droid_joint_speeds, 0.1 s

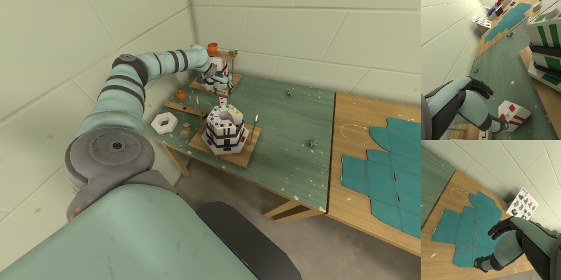R joints 110 80 -108 127 80 -79 124, 486 -259 190, 0 0 -100, 94 -35 0, 50, tips 13 8 105, 18 71 105, 4 71 106. L joints 67 76 -73 65 147 -58 -46, 575 432 103, 0 0 -100, -69 72 0, 55, tips 12 -5 105, 17 -73 106, 3 -73 105. Torso joints 229. Base. Head 42 50. Camera 122 52 562, 36 43 -83, 66 -74 -10

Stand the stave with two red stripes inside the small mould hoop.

[0.00, -0.01, 0.00, -0.01, 0.00, 0.00, 0.00, 0.37, 0.000, 0.000, 0.000, 0.000, 0.000, 0.000, 0.000, 0.000, 0.000, -0.16, -0.17, 0.06, -0.17, -0.02, 0.08, -0.17, 0.32, 0.000, 0.000, 0.000, 0.000, 0.000, 0.000, 0.000, 0.000, 0.000, 0.000, 0.000, 0.000, 0.00, 0.00, 0.00]
